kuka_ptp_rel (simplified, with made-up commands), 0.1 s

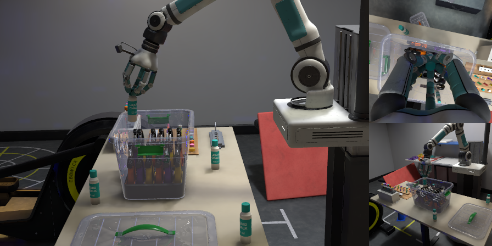R joints 16 16 104 16 38 106, 651 -121 344, 42 6 -91, -61 -73 -33, 19, tips 0 -17 146, 16 -5 147, 10 14 146, -11 15 146, -16 -5 147. Torso joints 691. Base. Camera 436 1735 718, 2 -97 -26, -100 -1 -3

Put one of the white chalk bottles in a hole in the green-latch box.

PTP_REL {A1 0.02, A2 1.60, A3 0.42, A4 0.44, A5 -1.18, A6 -0.91}
GRIP(4.2)
